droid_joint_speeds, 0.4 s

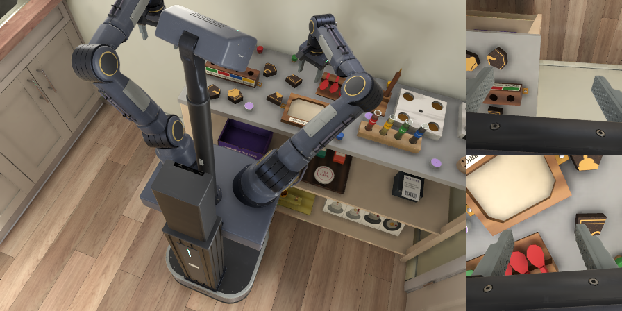R joints 20 39 50 79 -47 87 56, 521 -184 1068, 0 0 -100, 38 93 0, 69. L joints 9 -9 10 90 -19 99 -2, 317 320 1230, 0 0 -100, 0 100 0, 110. Torso joints 537. Base. Camera -473 -256 2045, 48 18 -86, 37 -93 1

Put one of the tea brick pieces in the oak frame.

[-0.41, 0.64, -0.27, -0.63, -0.25, -0.08, 0.33, 0.37, 0.00, -0.01, 0.00, 0.01, 0.00, -0.01, 0.00, 0.00, 0.002, 0.000, 0.000, 0.000]
